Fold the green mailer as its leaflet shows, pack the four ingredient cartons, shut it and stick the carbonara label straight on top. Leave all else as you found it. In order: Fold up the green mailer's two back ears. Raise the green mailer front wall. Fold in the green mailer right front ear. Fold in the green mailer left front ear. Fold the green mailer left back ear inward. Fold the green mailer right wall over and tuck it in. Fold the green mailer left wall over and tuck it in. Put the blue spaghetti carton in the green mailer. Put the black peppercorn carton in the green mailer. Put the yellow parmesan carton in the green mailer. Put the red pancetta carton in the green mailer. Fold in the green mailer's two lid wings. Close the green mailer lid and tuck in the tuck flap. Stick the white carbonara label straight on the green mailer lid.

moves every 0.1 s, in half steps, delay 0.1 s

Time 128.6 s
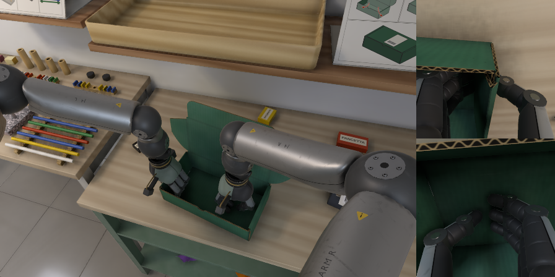C548 R508689350499600501412498547008t500486642i523512645m500512645r477513645e552583299 L457688367501600508412497548017t500513643i523478646m500479646r477480645e392582360

L499500503501500497500
L497498503500500496500
L497498503501500493500
L497496503501500493500
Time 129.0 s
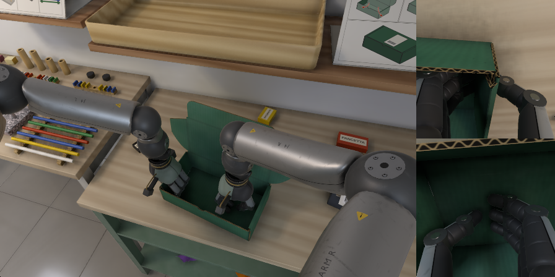C548 R508689350499600501412498547008t500486642i523512645m500512645r477513645e552584299 L457688367503600508412498548017t500513643i523478646m500479646r477480646e390582360

hold
hold
L503496501503500501500t500489496i500510497m500510497r500511497
L504494500505498502500t500496499i500503499m500503499r500504499
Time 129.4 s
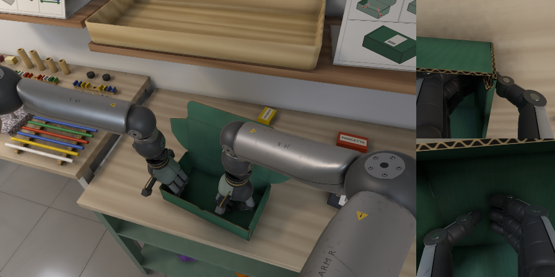C548 R508689350499600501412498547008t500486642i523512645m500512645r477513645e552583299 L457688367506599509412501548016t500513643i523478646m500479646r477480646e387582360

L508494499508498503500t500500499i500499500m500499500r500499500
R502516495 L508494499508500503500t500500501i500501500m500501500r500502499
R502494495 L506496499t500489496i500507499m500506499r500507498
R501462493e503474492 Lt500479491i500512497m500512497r500512497
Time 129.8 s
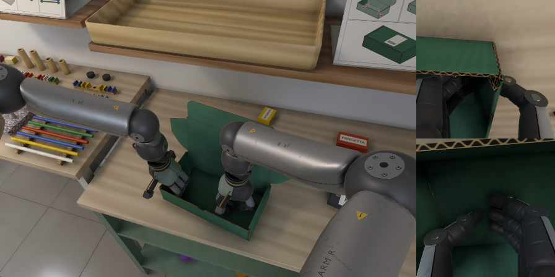C548 R508689350499600501412498547008t500486642i523512645m500512645r477513645e552583299 L457687367504599513412497548022t500517644i523477646m500477646r477478647e390581360

R498420495502500504500t500499501e511452480 Lt500476488i500513496m500513496r500513496
R491396495505500506500t500497502i500503501m500503501r500502501e517444470 Lt500478489i500512496m500512496r500513496
R477404508510500517500 L498496495i500512496m500512496r500513496
R459422525517500527500t500497501r500502500 L497500499499500498500
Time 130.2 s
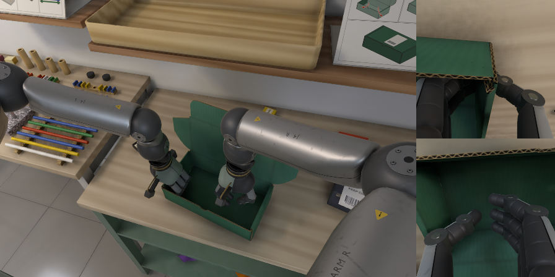C548 R507675349496600503412495548011t500485644i523514646m500514646r477514646e554575295 L458687368504599514412497548013t500511643i523480646m500481646r477481646e390581360

R443452543519498533500r500501500 L496504502498500496500m500512496
R432478553519498533500 L495502502498500495500
R429490556519500533500e508534503 L493502503
R434492552519500531500 L492500501498502496500
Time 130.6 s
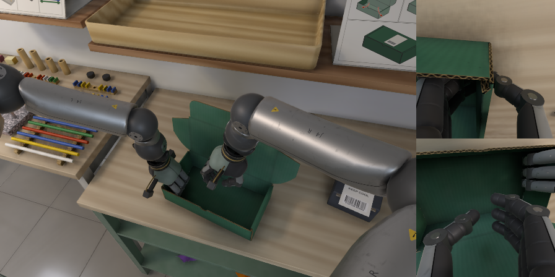C548 R496663358474595516416470544015t500482645i523516646m500516647r477516647e559576290 L458687368506599512412500548011t500510642i523480646m500481646r477482646e388582360

R459494530514500520500
R486498508
hold
Lt500483491r500513495
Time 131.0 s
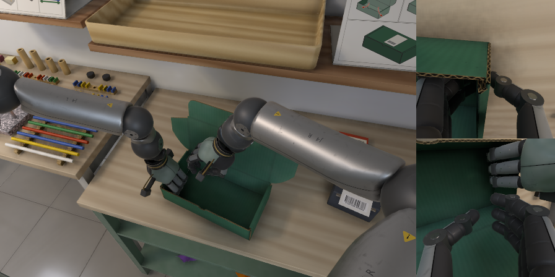C548 R486662366461589524421454541016t500482645i523516646m500516647r477516647e560581291 L457688368508599511413501548011t500509642i523480646m500481646r477482646e385582360

hold
hold
R497498497
R496498495 L497498497
Le502494499
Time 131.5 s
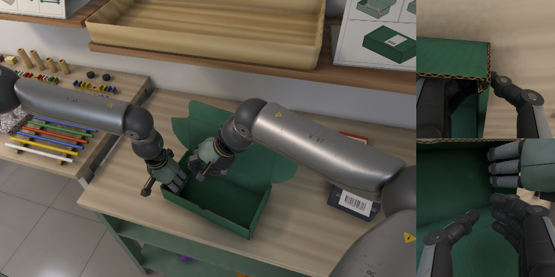C548 R486662366461589524421454541016t500482645i523516646m500516647r477516647e560581291 L457688368508599511413501548011t500509642i523480646m500481646r477482646e386582360

hold
hold
hold
R472496521508498514500 L500498500496500491500t500489495i500509498m500509497r500510497
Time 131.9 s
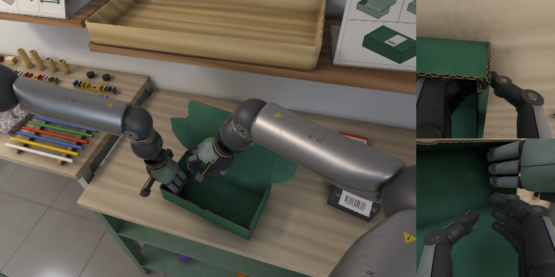C548 R486662366461589524421454541016t500482645i523516646m500516647r477516647e560581291 L456688368508599511413501548011t500509642i523480646m500481646r477482646e386581360

R446494546517498527500 L498498501493502484500t500493497i500506499m500507498r500507498
R434494554519500533500 L496500502490504483500t500496498i500505499m500505498r500506498
R432492553520500535500e492552512 L496498502489504481500t500498500i500504499m500505498r500506498
R432496553521500532500 L498498501489504481500t500499500m500505498
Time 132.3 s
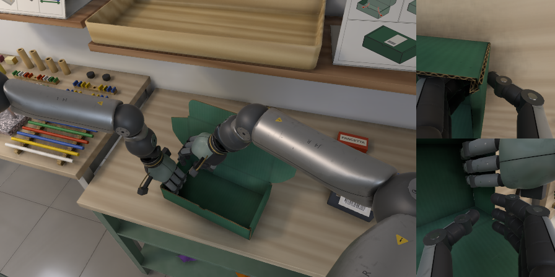C548 R477661374447579532430438535016t500482645i523516646m500516647r477516647e560588292 L456688368517598507414511549011t500510642i523480647m500481646r477481647e378583360

R433504550519500527500 L498498501492502482500t500500501i500503499m500504499r500505499
R443518539510500517500 L498498501494502487500m500503499r500504498
R459528525 Lt500499500i500502499m500502499r500503499
R481520511 Lt500499500
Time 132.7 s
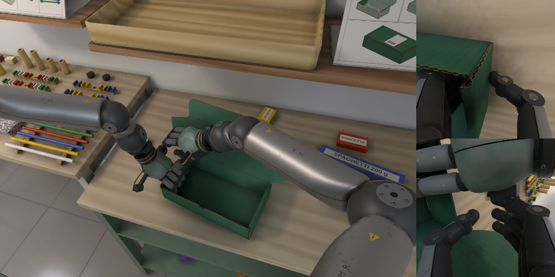C548 R463663385434563540443423527016t500482645i523516646m500516647r477516647e555599297 L456688369529596500417525550014t500512643i523480647m500481646r477482647e369586359

R496506500 Li500501499r500502499
L502498495
Lm500501500
Li500501500
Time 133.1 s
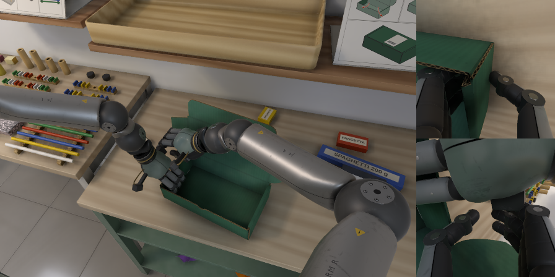C548 R460665386433563540443422527016t500482645i523516646m500516647r477516647e553601298 L456688369529596500417525550015t500513644i523480646m500481646r477481647e369586359

hold
hold
R502498499 L501500497
hold
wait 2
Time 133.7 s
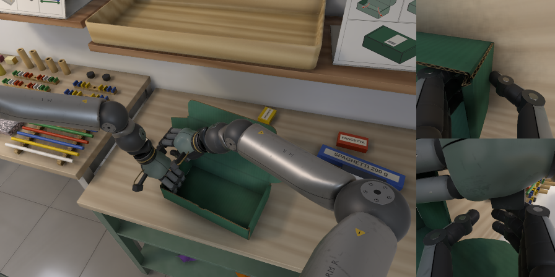C548 R460665387433563540443422527016t500482645i523516646m500516647r477516647e553601298 L457688369529596500417525550015t500513644i523480646m500480646r477481646e369586359

R499510498 Lt500493497i500504499m500505499r500505499
R497522499 Lt500491496i500505498m500505498r500505498
R499526498 Lt500497499i500501500m500501500r500502500
R499522498 Lt500501500i500499500m500498500r500499500
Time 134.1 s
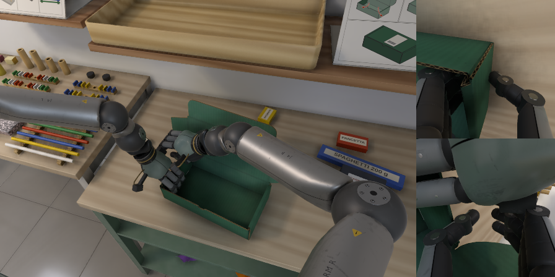C548 R460669387433563540443422527014t500484644i523516646m500516647r477516647e552603299 L456688369529596499417525550013t500512643i523481646m500482646r477482646e369587359

R501520497 Lt500502501i500498501r500498501
Lt500499500i500501500m500501500r500502500
Rt500493502 L501502502t500489496i500507498m500507498r500508498
Rt500491503 L501502506t500480490i500513496m500512496r500513495
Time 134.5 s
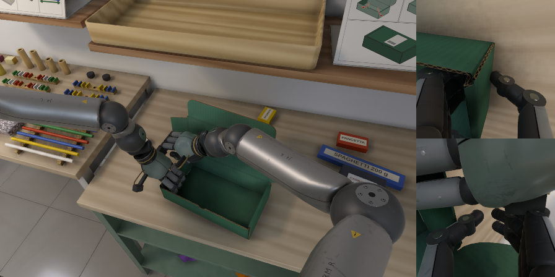C548 R460669387434563540443423527010t500488643i523516646m500516647r477516647e552603299 L457688368529596500417525550017t500514644i523479647m500480646r477481647e369587359

R499508498t500490503 Lt500477488i500513496m500513496r500513495
R499504498t500489504
R498498496t500489504 L505496502t500482491r500509497
R498494496t500490503 Li500508497r500509497
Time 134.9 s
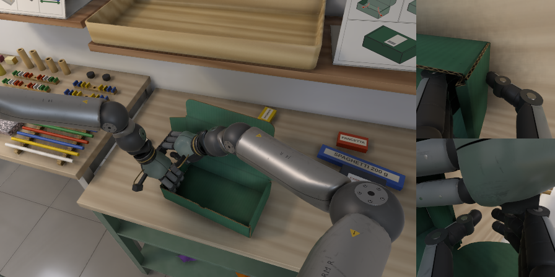C548 R460669387434564540442423527014t500484644i523516646m500516647r477516647e552603299 L456688369529596499417525550004t500508642i523486645m500486645r477487645e369587359

Rt500492502 Lt500483491i500509497m500509497r500510497
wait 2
Rt500498500
Rt500499500
Rt500500499
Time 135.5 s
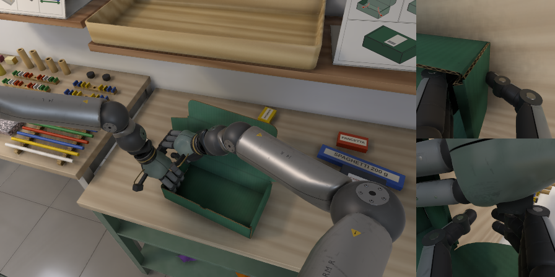C548 R460668387434563540443423527020t500478646i523516646m500516647r477516647e552603299 L456688369529596499417525550004t500508642i523486645m500486645r477487646e369587359

Rt500501500
Rt500501500
Rt500501500
Rt500501500
R501500497 Lt500485493m500508498r500509497
R502508499t500501499e495502504 Lt500489495i500506498m500506499r500507498
R503518501e494504505 Lt500491497i500505499m500504499r500505498
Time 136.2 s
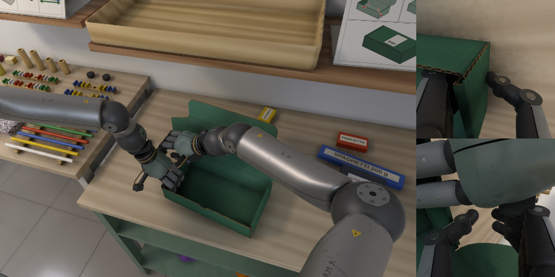C548 R460669387433563540443422527017t500481645i523516646m500516647r477516647e552603299 L457688369529596499417525550004t500508642i523485645m500486645r477487646e369587359

R503526501 Lt500493497i500503499m500503499r500504498
R502530499 Lt500494498m500502499r500503499
R502528499t500493502 Lt500495498i500502499
Rt500489504 Lm500501499r500502499
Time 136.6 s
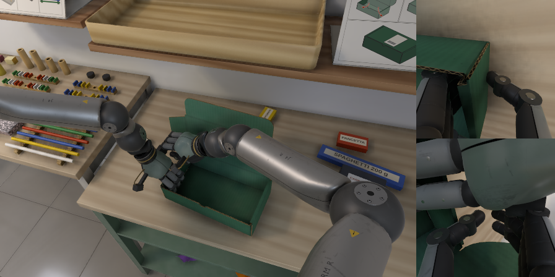C548 R460670387434563540443423527007t500491641i523516646m500516647r477516647e552603299 L457688369529596500417525550005t500509643i523485646m500486646r477486646e369587359

Rt500486505 Lt500496498
Rt500484506 Li500502499m500501500
Rt500482506 Lr500502499
Rt500481506 Lt500497499i500501500m500501500r500501500
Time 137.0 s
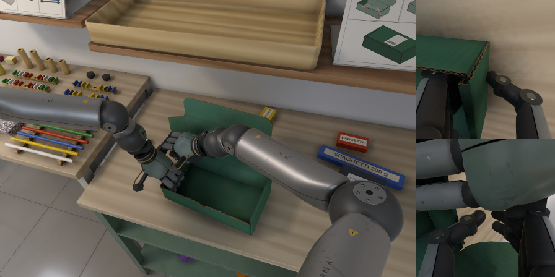C548 R460670387434564540442423527008t500490642i523516646m500516647r477516647e552603300 L457688369529596500417525550006t500509643i523485646m500485646r477486646e369587359

Rt500480505 Lt500499500m500500499
Rt500479505 Lt500501500i500499500r500499500
Rt500479504 Lm500499500
Rt500479504 Lt500501500i500499500m500499500r500499500
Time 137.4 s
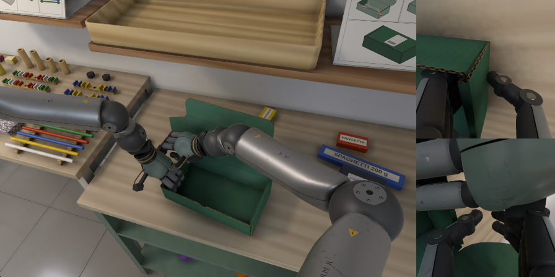C548 R460670387434564540442423527012t500486644i523516646m500516647r477516647e552602300 L457688369529596500417525550008t500510644i523484646m500485645r477486646e369587359

Lt500501500i500498500m500498500r500498500
Rt500481503 Lt500503500i500496500m500496500r500496500
Rt500482503 Lt500510500i500493500m500492500r500493500
Lt500514500i500493500m500492501r500493500
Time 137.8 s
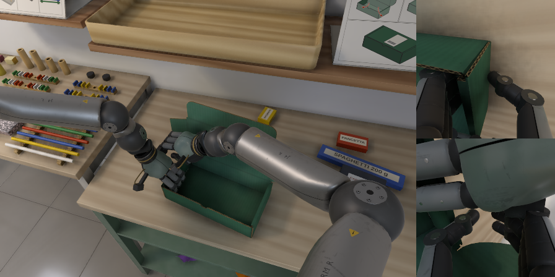C548 R460669387435564540442423527016t500482645i523516646m500516647r477516647e551602300 L457688369529596500417525550012t500512644i523482646m500482645r477483646e369587359

Lt500511501m500495501
Li500498501
Li500500501m500501501
Rt500484503 Lm500501500
Li500501500m500501500
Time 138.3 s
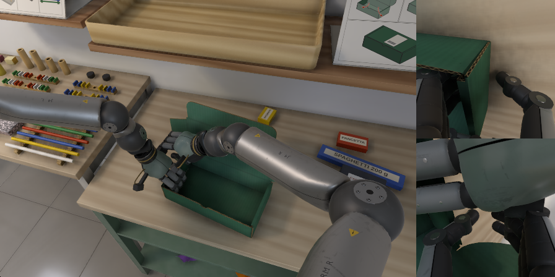C548 R460669387435564540442423527017t500482645i523516646m500516647r477516647e551602300 L457688369529596500417525550030t500524645i523476647m500477647r477477646e369587359

hold
hold
hold
Rt500485503
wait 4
Rt500486503 L500500504
hold
hold
hold
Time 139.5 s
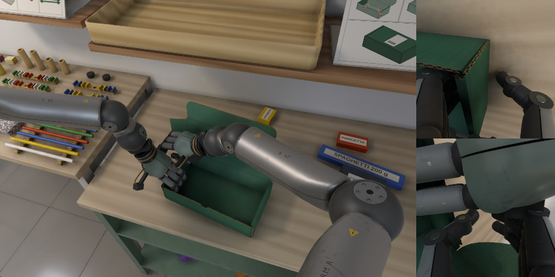C548 R460669387435564540442423527016t500482645i523516646m500516647r477516647e551602300 L457688370529596500417525550029t500524645i523477647m500477647r477477646e369587359

R502520499
R500510500
R497494503t500487502
R496476502501500502500t500487501i500502500m500502500r500502500
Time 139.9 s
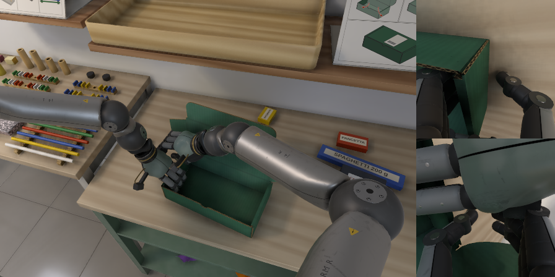C548 R460669387434564540442424528019t500479646i523516646m500516647r477516647e551602300 L457688370529596499417525550029t500524645i523477647m500477647r477477646e369587359

R510456493499500494500t500486500i500505500m500505500r500505500
R525444478494500483500t500494499i500509500m500508500r500509500
R547456459491502475500t500499498i500511500m500511500r500511500
R563476445489502472500t500500498i500512500m500512500r500512500e522434477 L500496496
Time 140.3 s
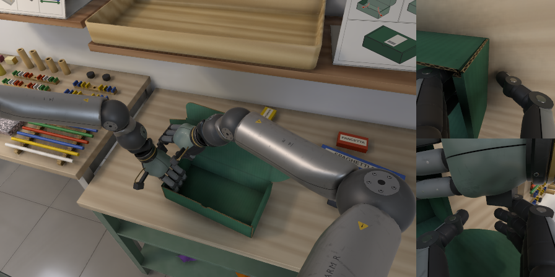C548 R463660385440571538436430530037t500466647i523521646m500521647r477521647e552595299 L457688370529596499417525550029t500524645i523477647m500477647r477477646e369587359

R574492440489502470500t500497499i500512500m500512500r500512500 L506478493497498503500
R574496440489502470500t500493499i500511500m500512500r500512500 L511452491495494509500e531468501
R576498439489502470500i500508500m500508500r500508500 L512426492500494520500e555438499
R574502436489502470500i500505500 L505410498505496526500t500503500i500498500m500498500r500498500
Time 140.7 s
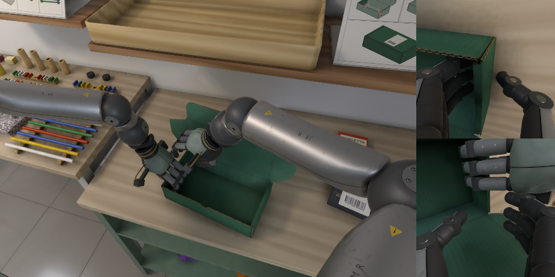C548 R479658372458585533423448537053t500464645i523535646m500535647r477535647e557583293 L458681369525597499415522547029t500524645i523477647m500477647r477477646e371584359

R572502436489502470500 L485408505504498518500t500506500i500495500m500495500r500494501
R571502439486502469500i500502500 L462416517501500508500t500509500i500492500m500491500r500491500
R568502441486502469500i500500501 L444446526t500511500i500489500m500489500r500489500
R565500444489502470500i500499500 L444472527t500511500i500489500m500489500r500489500
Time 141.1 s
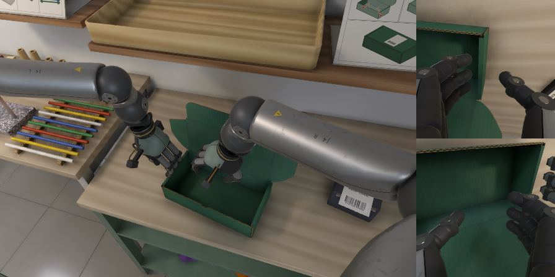C548 R496659358478594525415469542059t500460645i523539647m500537647r477537647e560575288 L453663372514599501413512547041t500530645i523471647m500471647r477471647e375570356

R556500455491502475500i500499500e498472490 L465490516
R542500466492502482500
R524500480 L501500497t500503500
R506500493498500496500
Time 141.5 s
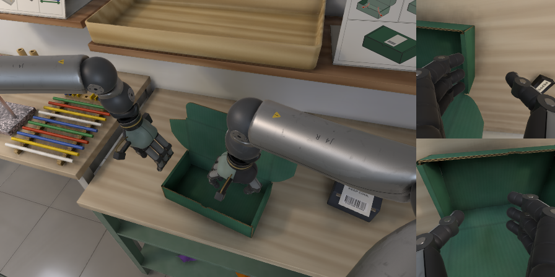C548 R507659349493598519412485545059t500460645i523538647m500537647r477538647e561569285 L447661375514599501413512547058t500538645i523462647m500463647r477462647e368569355

R499500498
hold
hold
hold
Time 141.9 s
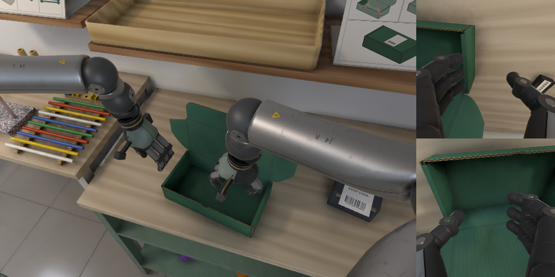C548 R507659349494598519411486544059t500460645i523538647m500537647r477538647e561569285 L447661375514599501412512547059t500539645i523462647m500462647r477462647e369569355

hold
R497500497 L500498496
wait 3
L497498497
R496498495 L496498495 B502499500
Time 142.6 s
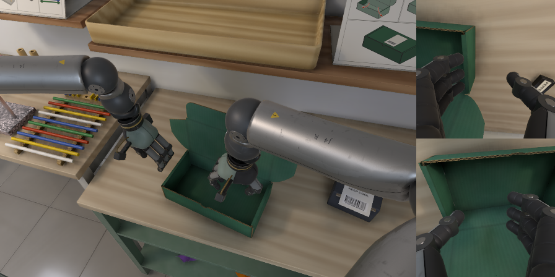C548 R507660349494598519411486544059t500460645i523538647m500537647r477538647e561569285 L447661374514599501412512547059t500539645i523462647m500462647r477462647e368569355

R492498493 L492498493 B504497500
R489498490 L489498490 B506496500
R488500488 L486500489 B507495500
R484500485 L483498486 B509494500
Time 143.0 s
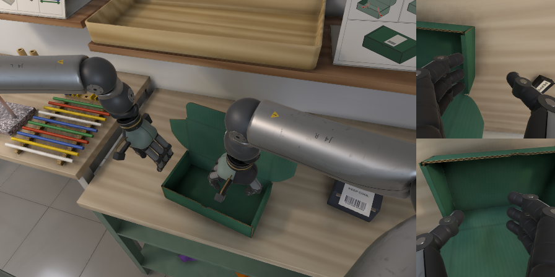C548 R507659349494598519411486544059t500460645i523538647m500537647r477538647e562569286 L447661374514599501412512547059t500539645i523462647m500462647r477462647e368569356

R479500483 L479498483e484494494 B511493500
R476498480 L477498482 B512492500
R478500479 L477500482 B512492499
R478500479 L476500480 B512492499
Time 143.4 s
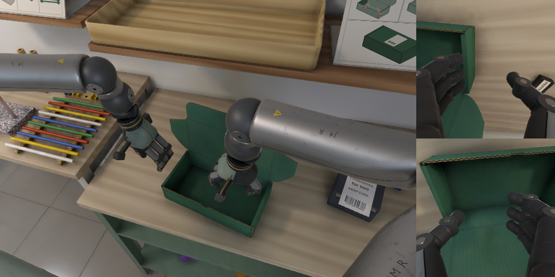C548 R507659349494598519411486544059t500460645i523538647m500537647r477538647e565568291 L447661374514599501413512547059t500539645i523462647m500462647r477462647e368568357

R475498478 L475498478 B513491500
R473498479 L475498479 B513491500
R476498480 L476498480 B512492500
R478500481 L477498484 B511492500
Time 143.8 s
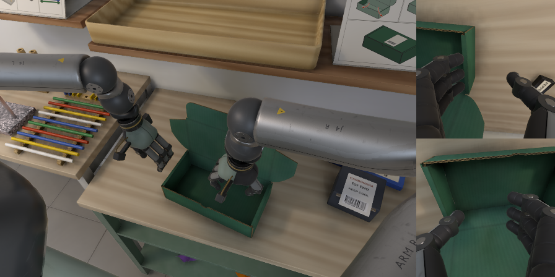C548 R507659349494598519412486545059t500460645i523538647m500537647r477538647e569568296 L447661374514599501413512547059t500539645i523462647m500462647r477462647e368569360

R479498483 L477498484 B511493500
R482498484 L482500484 B510494500
R485500487 L485500487 B508495500
R486500489e494496505 L486498489 B506495500
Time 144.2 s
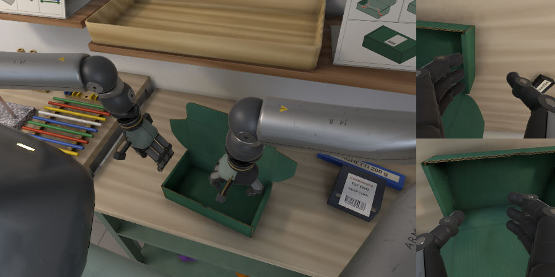C548 R507659349494598519412486545059t500460645i523538647m500537647r477538647e572567301 L448661374514599501413512547059t500539645i523462647m500462647r477462647e367570361

R491498491e495494502 L491498491 B504497500
B503498500
R498498496 L498498496
hold
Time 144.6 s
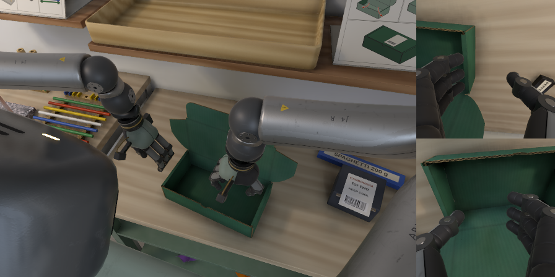C548 R507660349494598519412486545059t500460645i523538647m500537647r477538647e573567303 L448661374514599501413512547059t500539645i523462647m500462647r477462647e367570362

hold
hold
R525498487500496496500t500497500i500503500m500503500r500503500
R551496477501494493500t500495500i500505500m500505500r500505500
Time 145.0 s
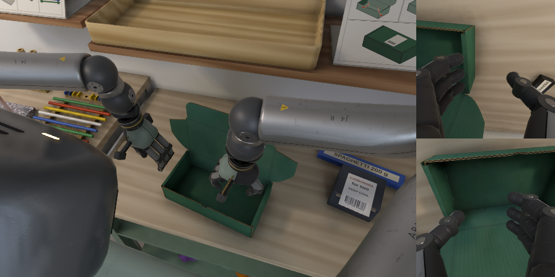C548 R508660349495598519411487544059t500460645i523538647m500538647r477538647e573567303 L448661374514599500413512547059t500539645i523462647m500462647r477462647e367570362

R575494468501492488500m500505500r500505500e539492451
R592494460500490487500e535472438
R597494462502488486500e537478431
R598496469504486485500e544498427
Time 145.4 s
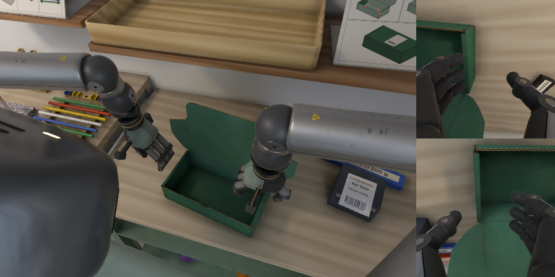C548 R525659342502598519408494538068t500456645i523542647m500542647r477542647e580564293 L448661374514599500413512547059t500539645i523462647m500462647r477462647e367570362

R601498476508484488500e551516415
R605498485513484490500
R601498496519482494500
R599500505523480496500
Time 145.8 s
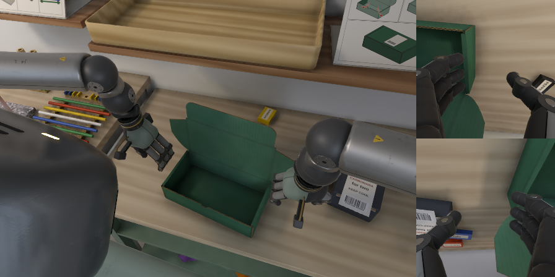C548 R548658338507596527403499526069t500456645i523542647m500542647r477543647e592566273 L448661374514599500413512547059t500539645i523462647m500462647r477462647e367570362

R591502520526480499500
R580504536529480502500
R560504560530480504500
R543508579528482505500
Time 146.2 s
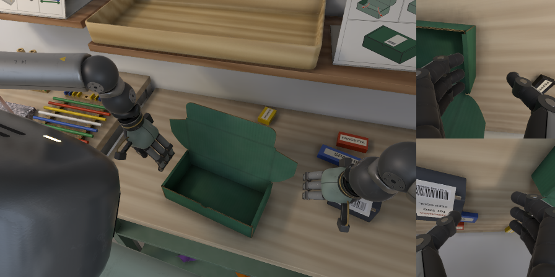C548 R567659344500589546401494511069t500456645i523542647m500543647r477543647e600580249 L448661374514599501413512547059t500539645i523462647m500462647r477462647e367570362

R521512594524484504500
R504514599521486503500
R489518602517488503500e494498573
R482522600513488505500e489500586
